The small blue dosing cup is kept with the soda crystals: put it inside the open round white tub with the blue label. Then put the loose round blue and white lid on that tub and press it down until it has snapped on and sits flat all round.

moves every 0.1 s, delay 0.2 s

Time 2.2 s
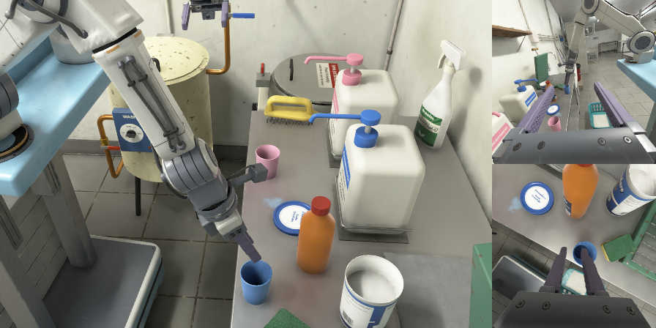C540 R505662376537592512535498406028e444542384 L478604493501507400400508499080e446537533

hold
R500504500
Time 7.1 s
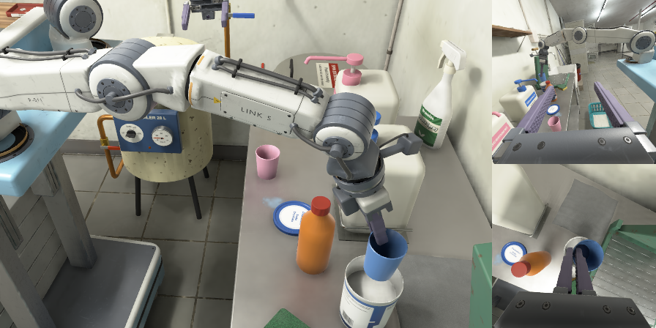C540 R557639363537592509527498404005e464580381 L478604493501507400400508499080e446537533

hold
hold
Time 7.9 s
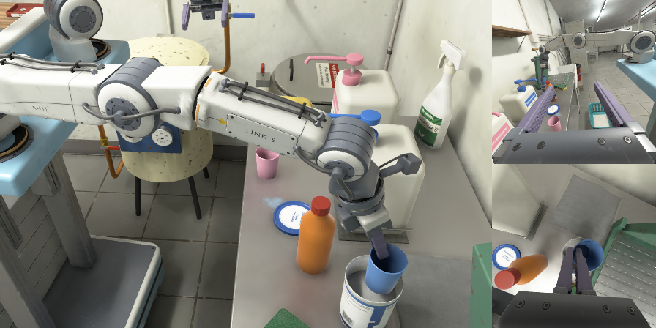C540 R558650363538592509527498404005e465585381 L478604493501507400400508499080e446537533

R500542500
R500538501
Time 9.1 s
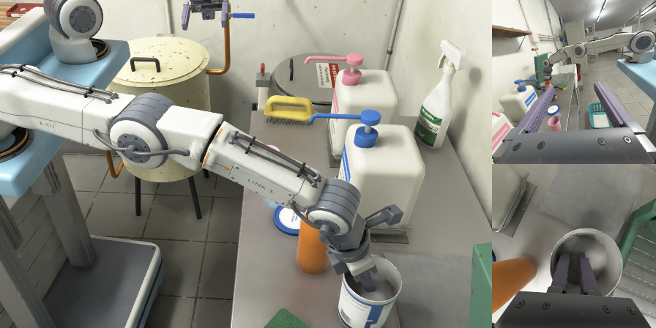C540 R558673363538592508526498404012e466596381 L478604493501507400400508499080e446537533

hold
R500487500
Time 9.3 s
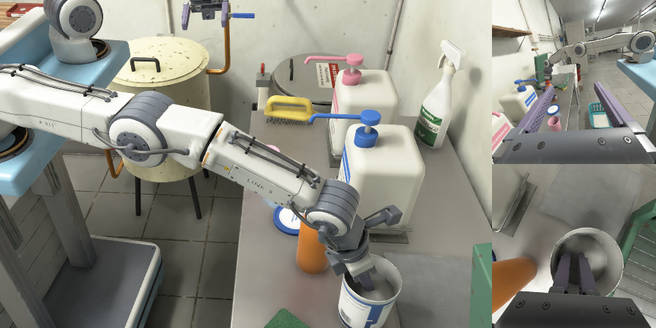C540 R558672363539592508526498404012e466596381 L478604493501507400400508499080e446537533

R500474500
R500458500
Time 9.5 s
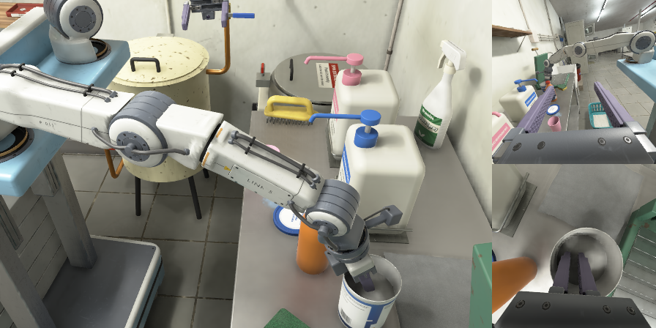C540 R558672363539592508526498404012e466595381 L478604493501507400400508499080e446537533

R500451501
R500452504499498498500
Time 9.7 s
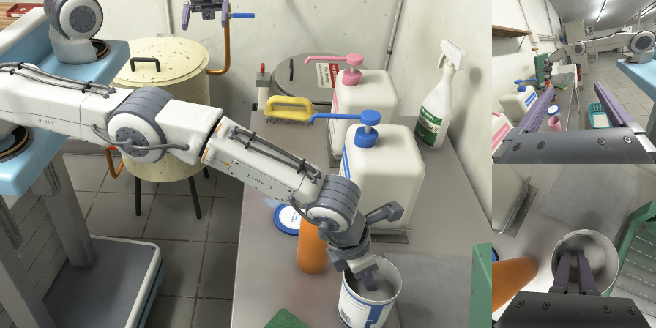C540 R558665363539592508526497404012e465590381 L478604493501507400400508499080e446537533

R500458509497495495500
R498462519495492492500
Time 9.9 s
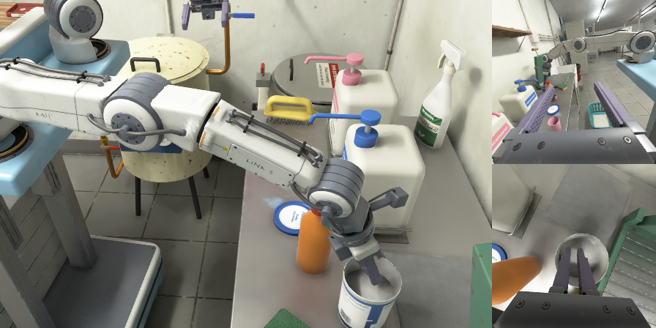C540 R558658363539592508526497404012e465583381 L478604493501507400400508499080e446537533

R495463529493489489500
R491464540491488488500
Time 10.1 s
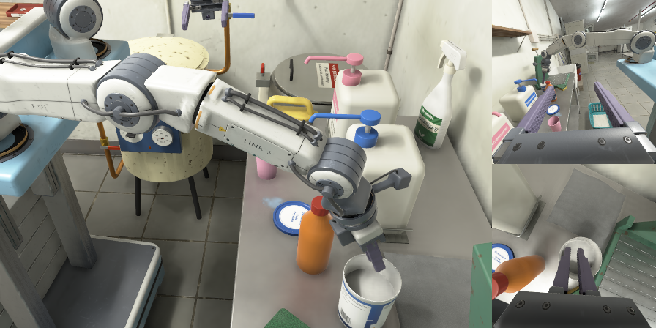C540 R558651365542590508530494405012e463574383 L478604493501507400400508499080e446537533

R487467546491487487500
R484474553491487488500
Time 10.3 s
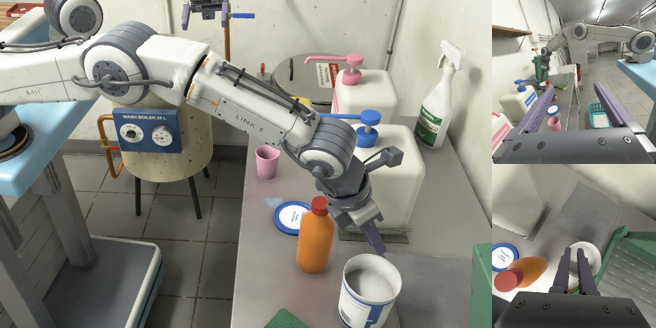C540 R557644370548587507536488407012e459561387 L478604493501507400400508499080e446537533

R482481556491487488500
R478492554489488491500
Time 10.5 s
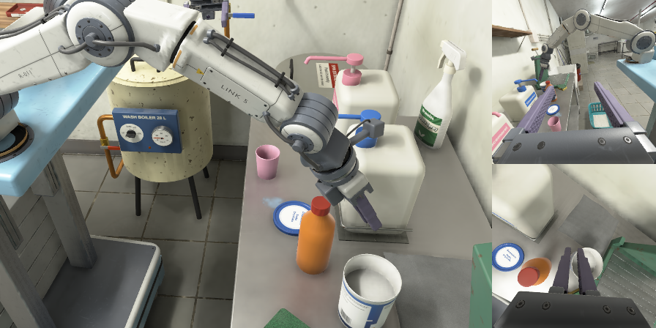C540 R555638379555583506541479411012e454552392 L478604493501507400400508499080e446537533

R476501548487490493500
R480506534489493496500
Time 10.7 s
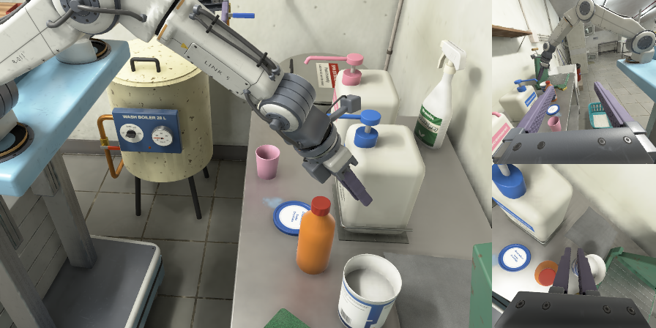C540 R552635389560579506546471416012e450545397 L478604493501507400400508499080e446537533

R487507520492495498500
R493507510495497500500
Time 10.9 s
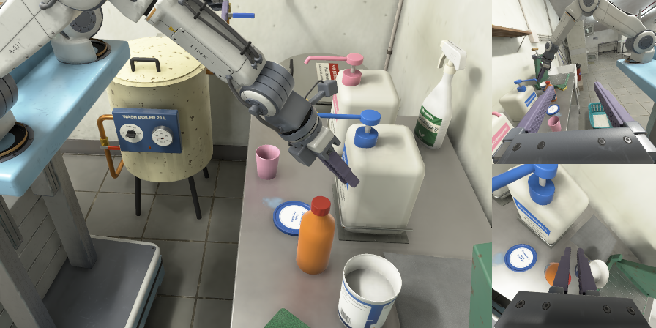C540 R547635397563577503550462422012e448542402 L478604493501507400400508499080e446537533

R495507508496498500500
R495507508497498500500
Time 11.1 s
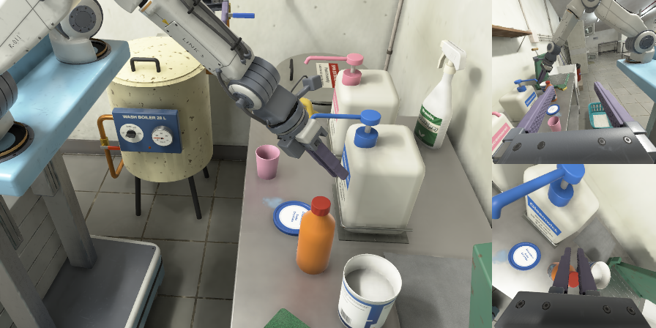C540 R545636400564577501551458425012e448541403 L478604493501507400400508499080e446537533

R495507507497498500500
R494507507497498500500
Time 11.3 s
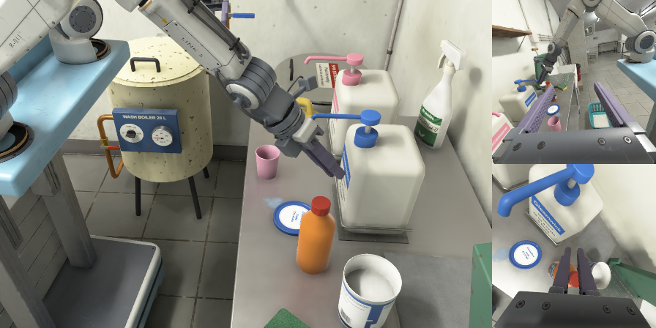C540 R544638402564577500552456427012e448541405 L478604493501507400400508499080e446537533

R495506508497498500500
R495506509496498499500
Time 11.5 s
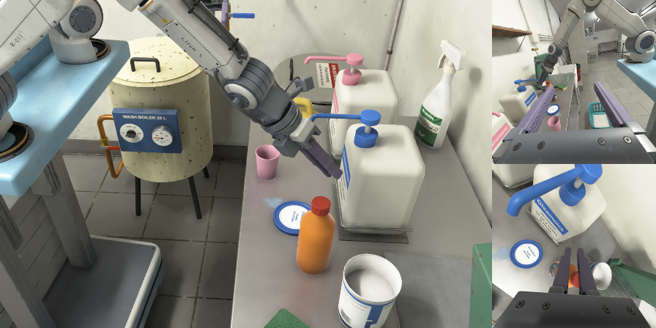C540 R544639403564577500553455428012e448541405 L478604493501507400400508499080e446537533

R495509510494497500500
R492522518490495500500
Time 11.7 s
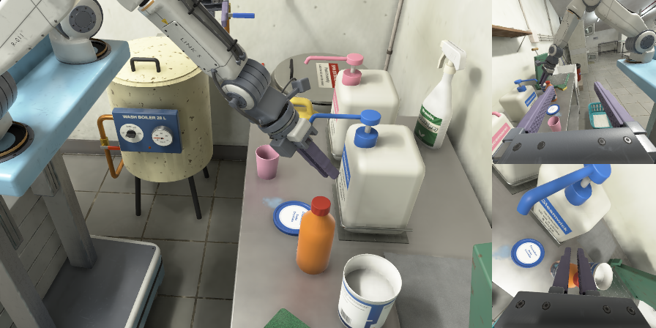C540 R543640404564576499554453430012e448541406 L478604494501507400400508499080e446537533

R490533524486492501500
R489543525483492502500
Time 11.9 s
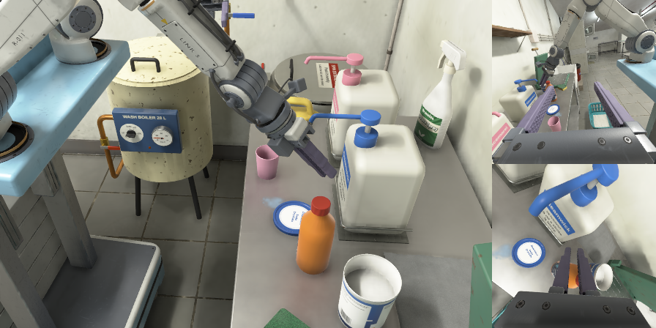C540 R542642406565576497555451433012e449542408 L478604493501507400400508499080e446537533

R491546520482492504500
R491547513482494505500
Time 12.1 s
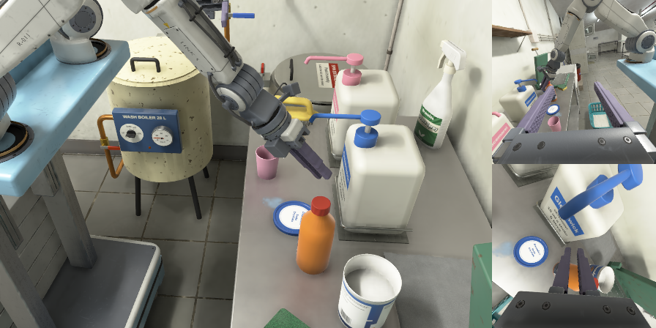C540 R540648411565576494559445441012e451546413 L478604494501507400400508499080e446537533

R491547507482495507500
R492544504482496506500
